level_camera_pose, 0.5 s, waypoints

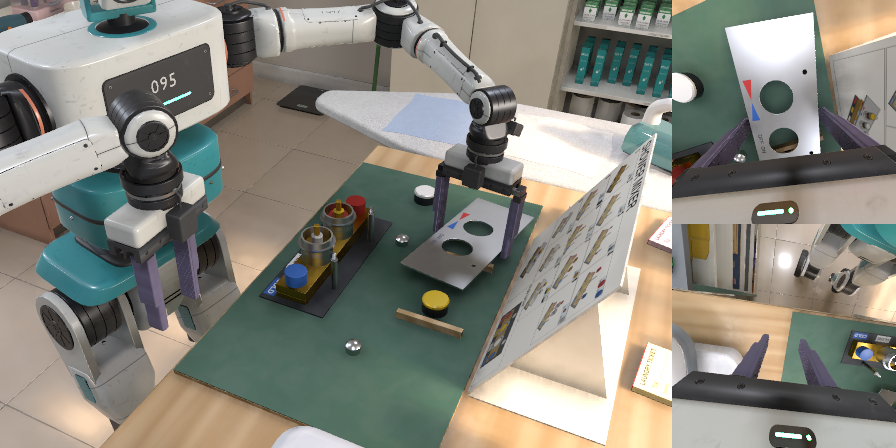R -209 589 658, 0 100 0, 44 0 90, 56. L 253 735 1007, -3 100 -6, 80 -1 -60, 128. Base. Camera 762, 0 57 82, 100 0 0
R448647415500600500544500590056 L563684502497600494580499440128 B500500500

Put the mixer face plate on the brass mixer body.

L563684502498600494580498440113
